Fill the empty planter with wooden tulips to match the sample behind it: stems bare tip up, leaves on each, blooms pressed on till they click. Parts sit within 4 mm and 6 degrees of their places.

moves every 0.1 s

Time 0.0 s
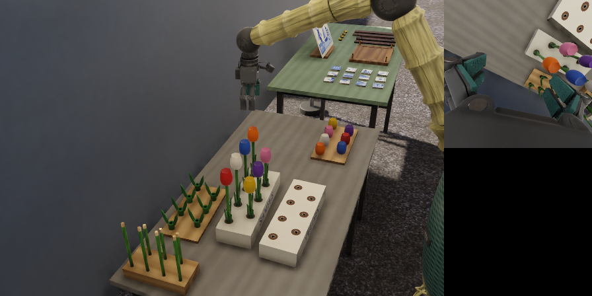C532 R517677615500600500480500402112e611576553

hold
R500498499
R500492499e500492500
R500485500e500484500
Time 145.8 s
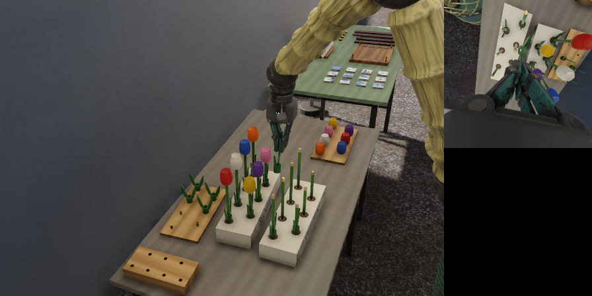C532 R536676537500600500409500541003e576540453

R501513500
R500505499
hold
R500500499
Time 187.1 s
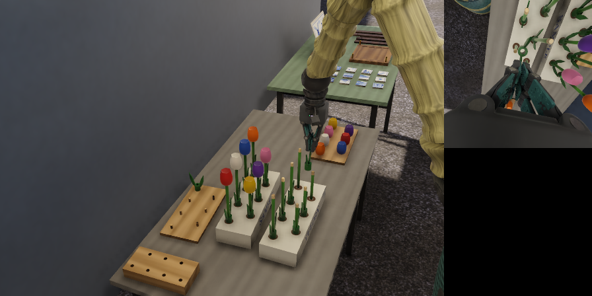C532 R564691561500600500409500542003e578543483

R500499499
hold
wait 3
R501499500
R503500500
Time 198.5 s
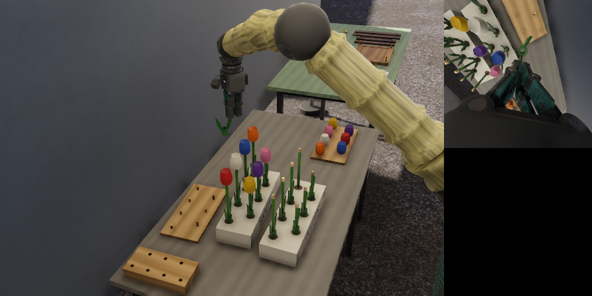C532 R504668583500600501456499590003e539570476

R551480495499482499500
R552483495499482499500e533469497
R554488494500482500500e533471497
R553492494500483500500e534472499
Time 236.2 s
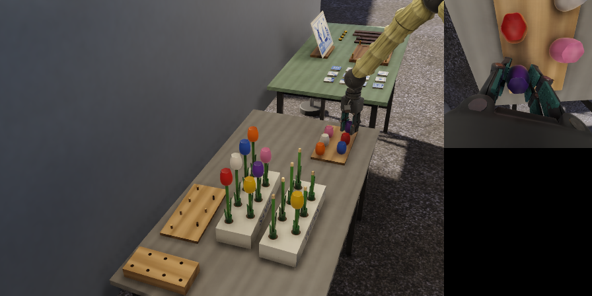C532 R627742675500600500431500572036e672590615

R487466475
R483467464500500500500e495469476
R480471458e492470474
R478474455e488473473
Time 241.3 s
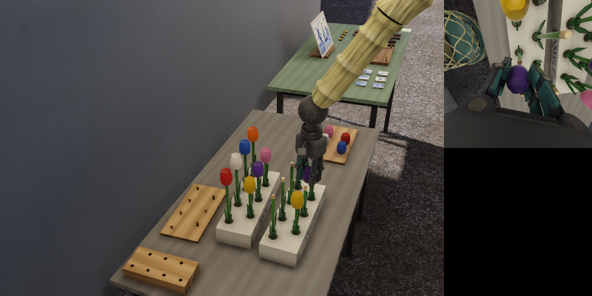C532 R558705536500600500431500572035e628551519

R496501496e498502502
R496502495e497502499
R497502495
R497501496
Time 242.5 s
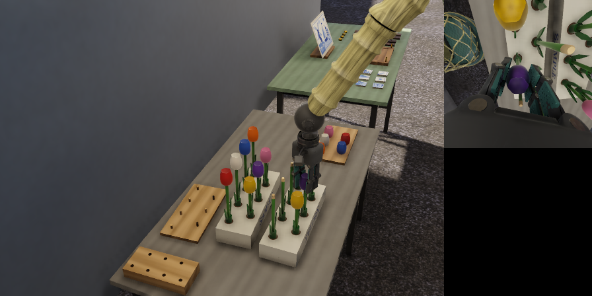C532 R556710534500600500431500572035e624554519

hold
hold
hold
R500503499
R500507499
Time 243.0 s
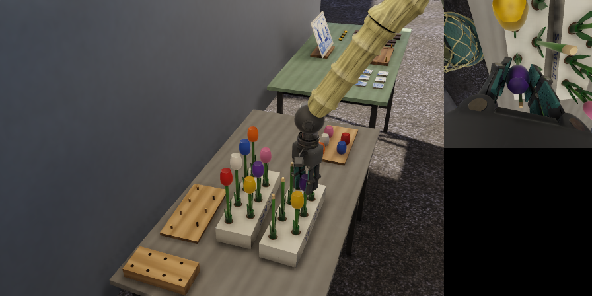C532 R555711533499600500431500572035e623554519

R500508500
R501511500
R500511500
hold
hold
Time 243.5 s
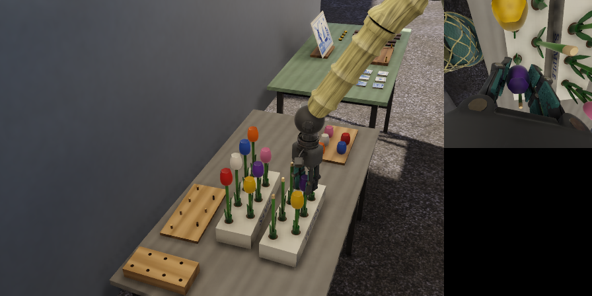C532 R555711533499600500431499572036e623555519

hold
R501505500
R501501500500499499520
hold
hold
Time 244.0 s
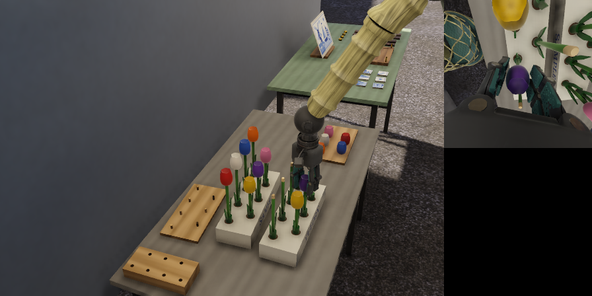C532 R555711534500600500430500572054e623555518

R500499499
hold
hold
hold
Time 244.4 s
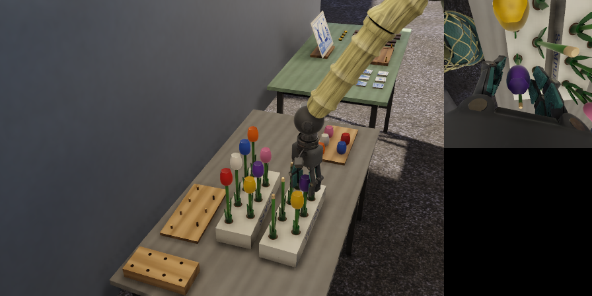C532 R555711533500600500430500572056e623555518

R500492500
R500484500
R500474500
R501468501e521485499
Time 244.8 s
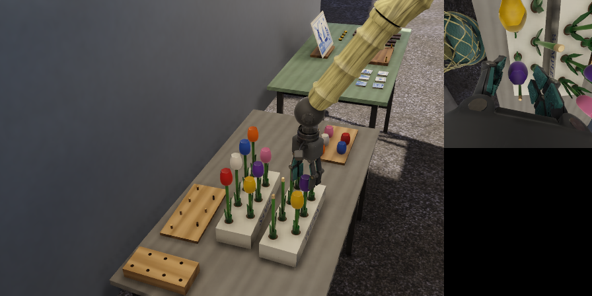C532 R555703534500600500430500572056e627552517

R502467505e523485503
R504471512
R508478523
R511486534
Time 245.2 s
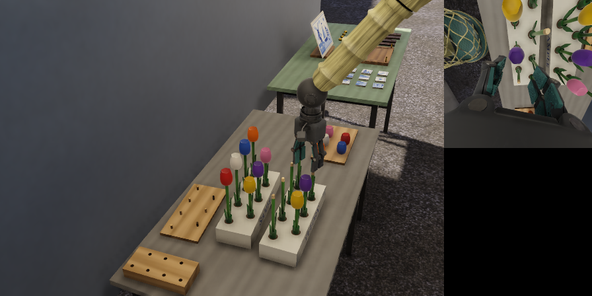C532 R558691541500600500430500572056e636546520

R514493544
R517498549e512498533
R518502551
R518505551
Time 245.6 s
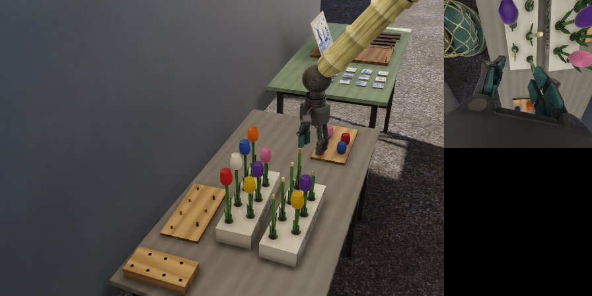C532 R566691562500600500430500572056e642545533

R517507550
R516508549e507506532
R517509550e507507534
R517510550e507508533
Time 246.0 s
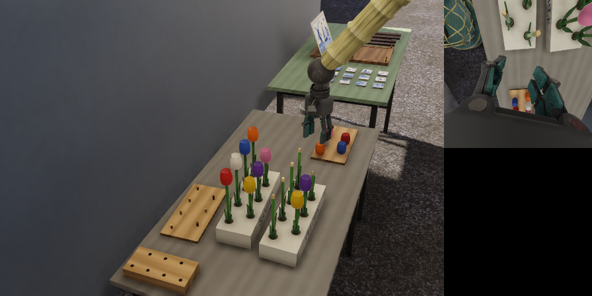C532 R572694581500600500430500572056e645547548

R517511549
R517511549
R517511549
R517511549e509513532
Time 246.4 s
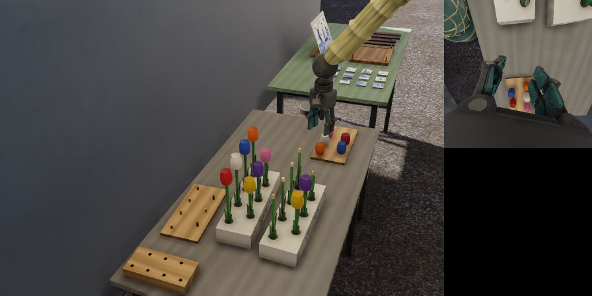C532 R581700606500600500430500572056e649552562

R517511549e510514533
R517512549e509515531
R516512549e508516530
R516512549e508517530
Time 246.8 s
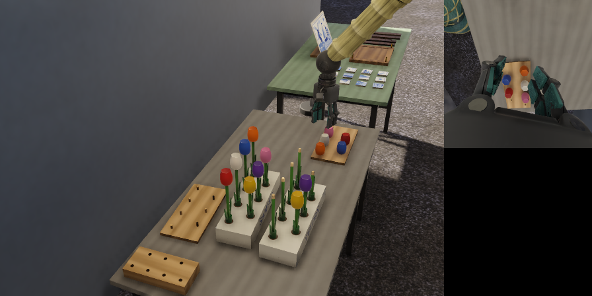C532 R588705627500600500430500572056e654558577

R517513549e509518530
R517515548e509519530
R516516548
R516516547
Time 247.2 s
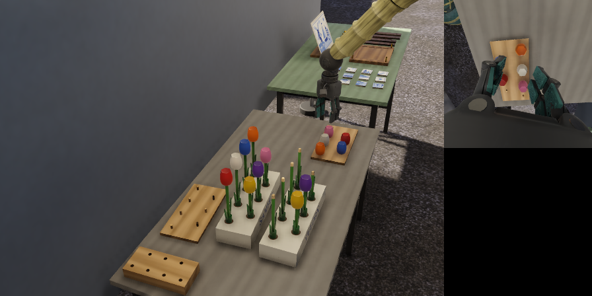C532 R596712649500600499430501572056e658567590

R516518545
R515518543e508525527
R514519539e508525525
R512520533e505523522
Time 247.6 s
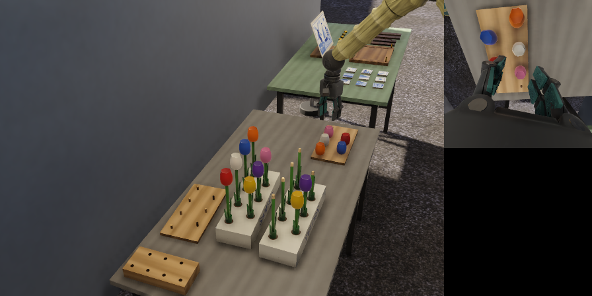C532 R602720667500600499430501572056e661578602

R509521526
R506521520
R505522513
R503521508
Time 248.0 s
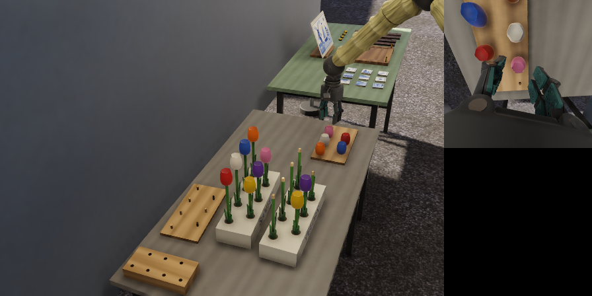C532 R605730675500600500430501572056e661587609

R501517503
R500512500
R500505499
R500501499
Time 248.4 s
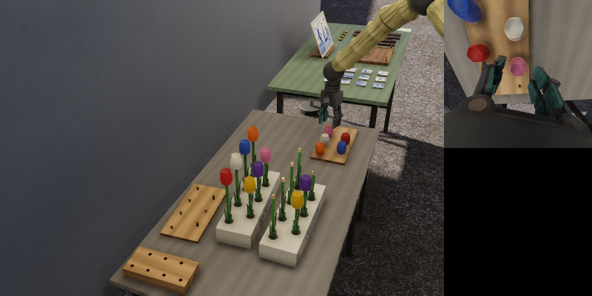C532 R605734676500600500430500572056e660591611

R500499499
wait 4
R500499499
hold
hold
R500507499
R500517499
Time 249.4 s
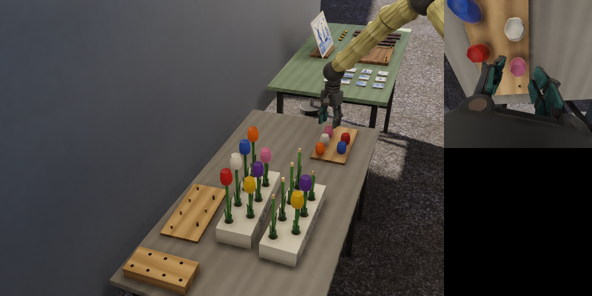C532 R605735676500600500430500572056e659592611

R500526499e497518509
R500529500e496520509
R501523499
R501514499
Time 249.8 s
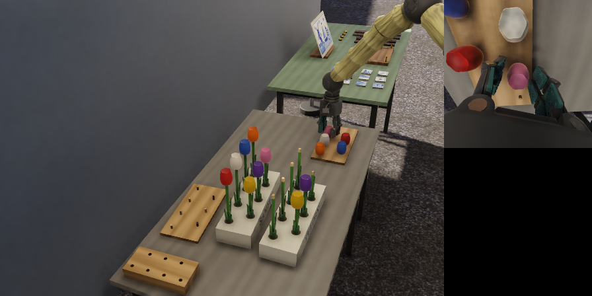C532 R605747676501600500430501572056e657599614

R500505499
hold
hold
R500499499500500500470
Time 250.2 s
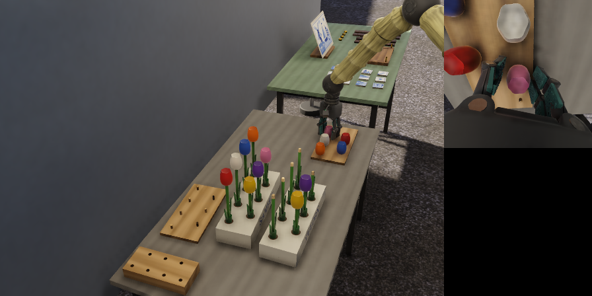C532 R605749676500600500430500572056e656600615

hold
hold
hold
hold
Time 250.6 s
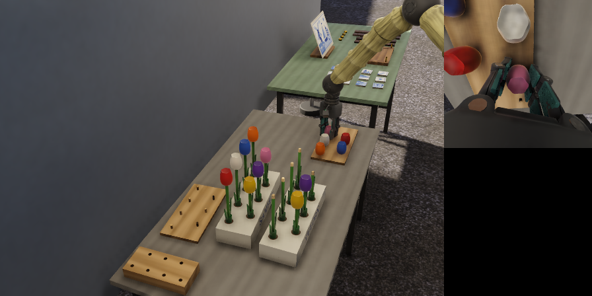C532 R605749676500600500430500572036e657600615

hold
R500491499
R499483498
R498473493
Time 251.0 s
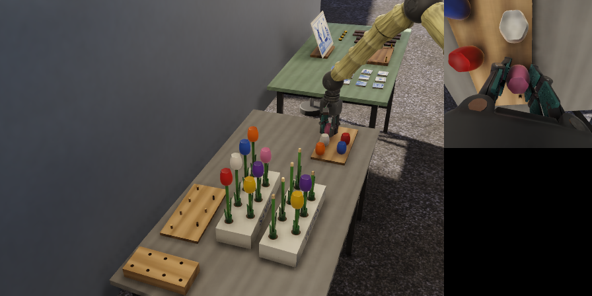C532 R605745675500600500430500572036e657598614

R496467486
R492465476
R489467465e499468478
R488470458
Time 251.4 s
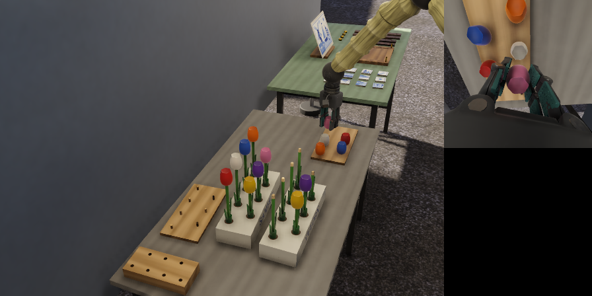C532 R601730663500600500430500572035e658585606

R487472455
R486475454
R485477452e494473472
R485479451
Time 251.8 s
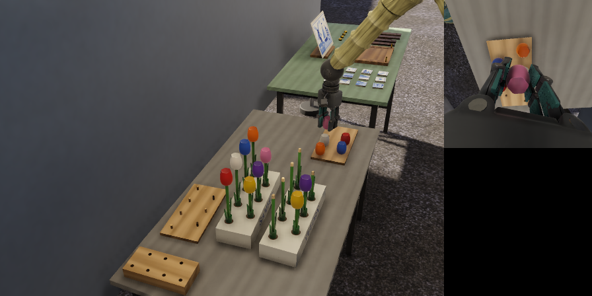C532 R595719643500600501430500572035e654572593

R485480452
R485481451
R484482450e494480470
R485483450
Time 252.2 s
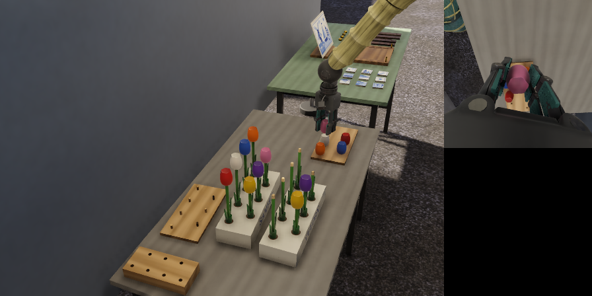C532 R589711622500600501430500572035e650562579

R485483451
R485484451
R484484451e495484470
R485485450
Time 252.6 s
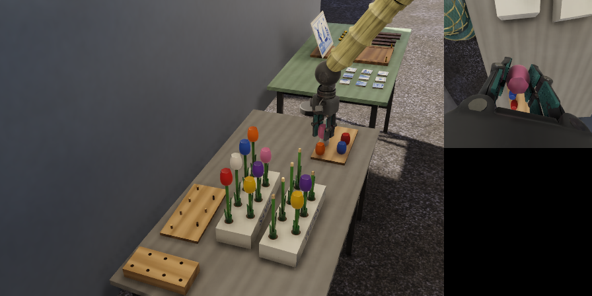C532 R582705601500600501431500572035e647554564

R485486450
R485487450
R484487450e496490469
R485489452
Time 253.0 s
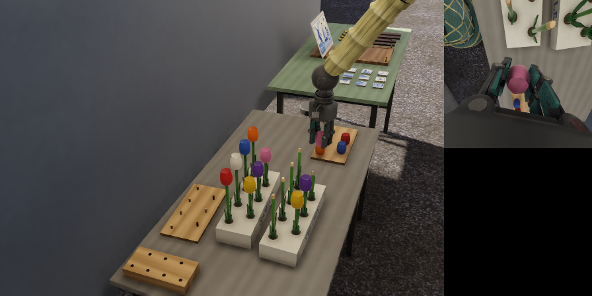C532 R575699579500600501431500572035e644548549

R487492456
R488495460499499500500
R489498465
R491501472e494500487
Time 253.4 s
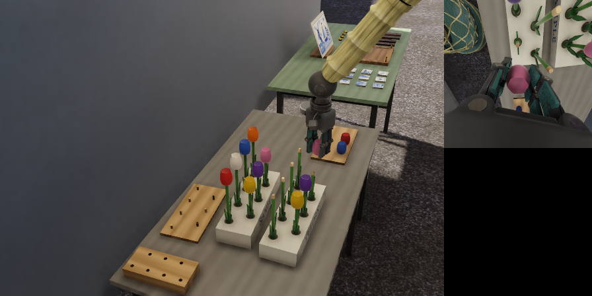C532 R570697563501600500430500571035e641546536

R493505478e494502492
R495510485e491504496
R497514490
R499514495
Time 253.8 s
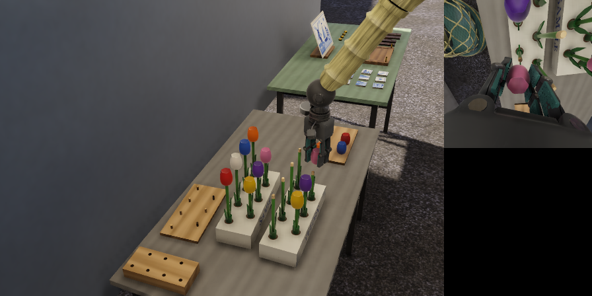C532 R568702557501600500430501571035e637548534

R500511499
R500506501
hold
hold
hold
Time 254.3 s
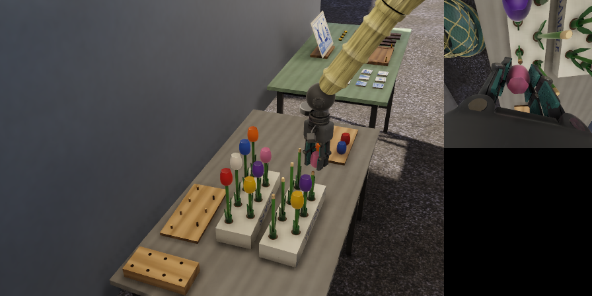C532 R568705557500600500430500571035e634549534

hold
hold
hold
hold
hold
hold
R500500500
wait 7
R499500499
R498501497
R497501496
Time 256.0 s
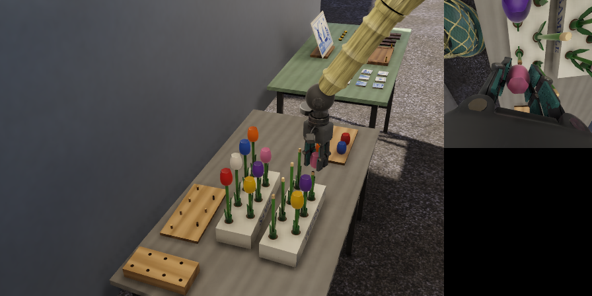C532 R567705556500600500430500571035e634550534

R496501496
R496501496
R497502496
R497502496
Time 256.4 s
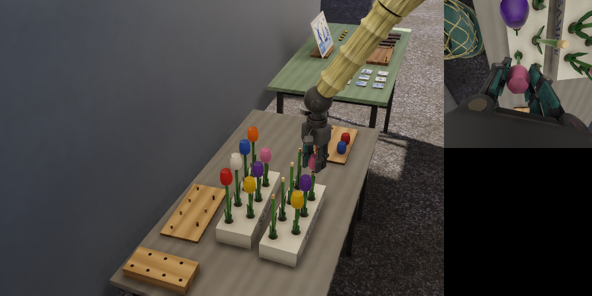C532 R566706555500600500430500571035e632550533

R497503496
R498504497
R500505499
R500506500
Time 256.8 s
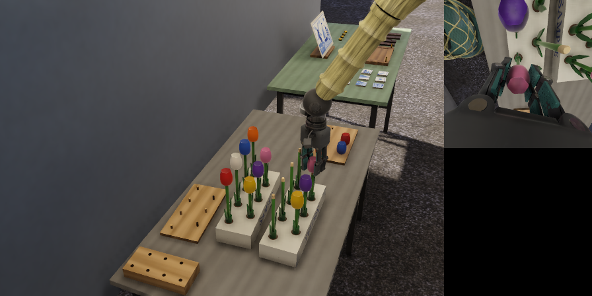C532 R565708554500600500430500571035e631551533

R500506500
R500506500
hold
R501501499
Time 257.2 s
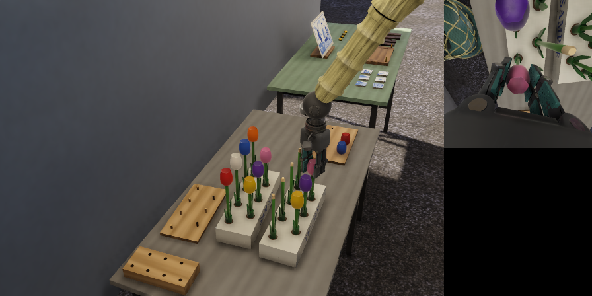C532 R565710554500600500430500571035e629553533

hold
R500500500
hold
hold
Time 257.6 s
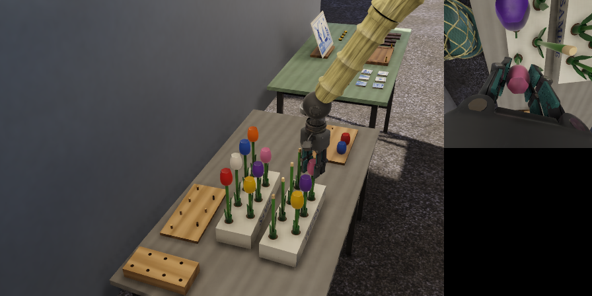C532 R565710554500600500430500571035e629553533

R500503499
R500506499
R500508500
R500511500
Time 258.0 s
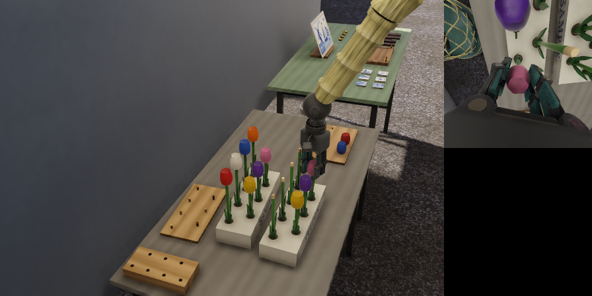C532 R565711554500600500430500571036e628553533

hold
R501510500
hold
hold
R500505500
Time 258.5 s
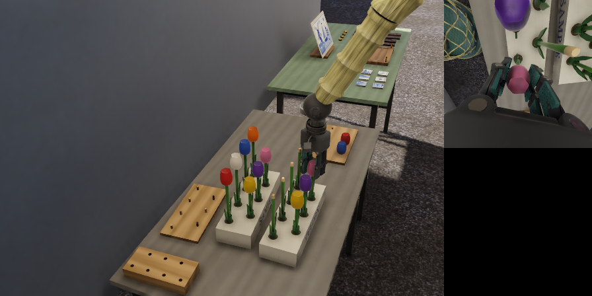C532 R565711554500600500430500571035e628553533

R500501500500500500520
hold
hold
hold
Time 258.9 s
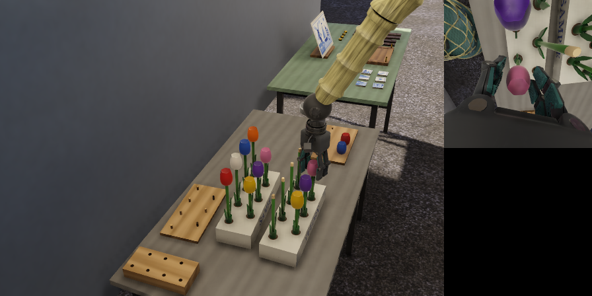C532 R565711554500600500430500571056e628553533

R500499500
hold
hold
R500492499e506496501
R500483499e512491499
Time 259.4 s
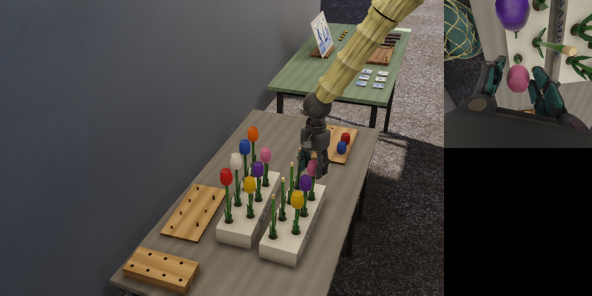C532 R565709554500600500430500571056e629553533

R501473500e518487495
R501467501e522485494
R502466505e523485497
R506470512e523487502
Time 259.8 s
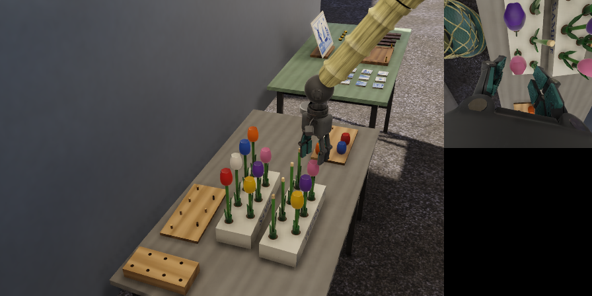C532 R566697555500600500430500571056e638546531

R512480523e521491511
R518489534e519494519
R522497543e516498526
R524502547e515501529
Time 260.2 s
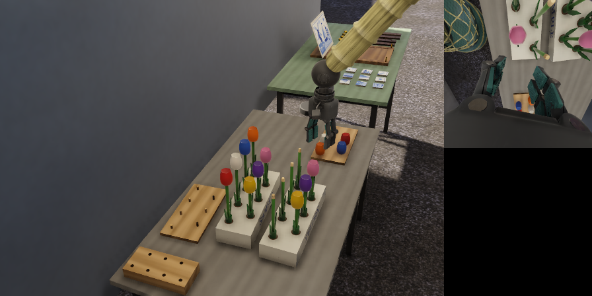C532 R574691571500600500430500571056e647543539

R524506547e513503530
R524509548e511505531
R525511548e510507531
R525512547e510508530
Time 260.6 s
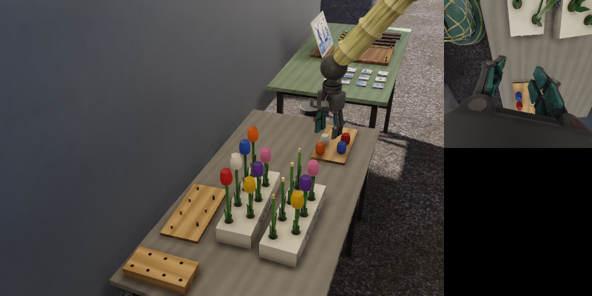C532 R585695592500600499430500571056e653546554

R524513547e510509530
R523514546e510511531
R523515546e510512531
R524516546e510513530
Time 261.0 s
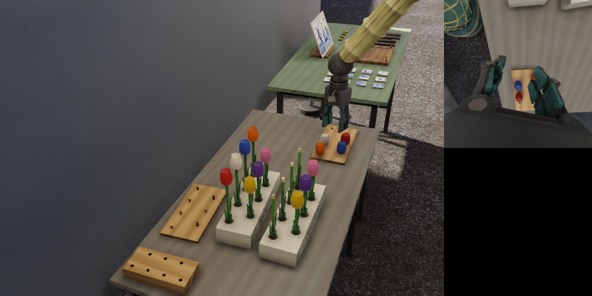C532 R596702612500600499430500571056e659550568

R524516546e510514530
R524517546e510516530
R523518546e510517530
R523519545e510519530
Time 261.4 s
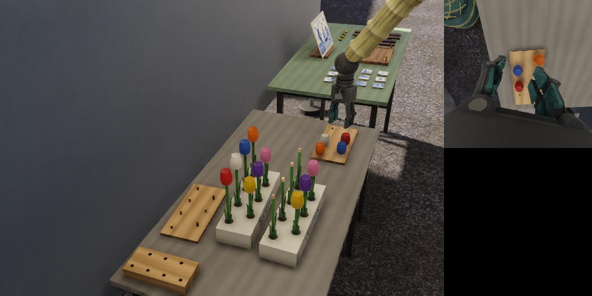C532 R605708630500600499430500571056e664558582

R522520544e510520530
R521522541e509521529
R519523537e507521526
R517523532e505521524
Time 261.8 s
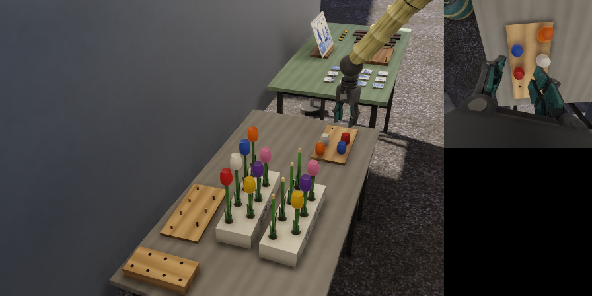C532 R614718648500600499430500571056e668567595

R513523526501501500500e503520521
R510523520
R507524513
R504523508
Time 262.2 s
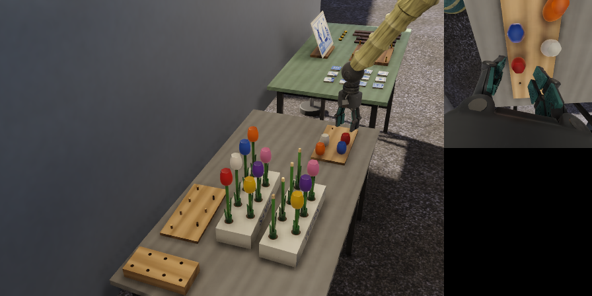C532 R620730658500600500430500572056e669576604

R502519503
R501512500
R500505499
hold
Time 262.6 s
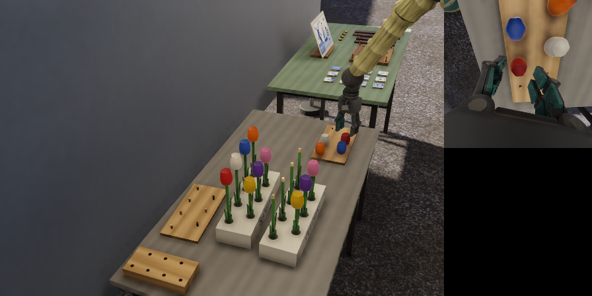C532 R620735659500600500430500572056e667580606

hold
hold
hold
R499508499
R498517499
